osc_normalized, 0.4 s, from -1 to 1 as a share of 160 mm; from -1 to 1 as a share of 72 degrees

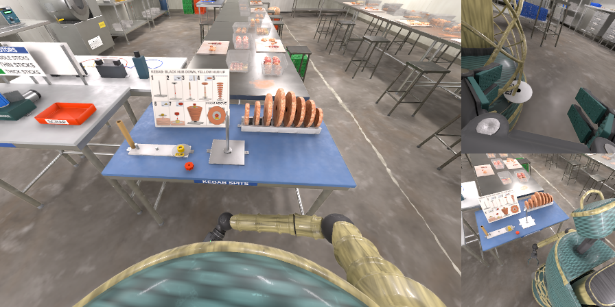R 286 176 368, -81 47 -35, 51 86 -1, 112. Base. Head 6 47. Camera 130 8 1315, 68 7 -73, 11 -99 0

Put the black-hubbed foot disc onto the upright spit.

[-0.106, -0.008, -0.279, 0.012, 0.010, 0.125, -1.00, 0.000, 0.000, 0.000, 0.000, 0.000]
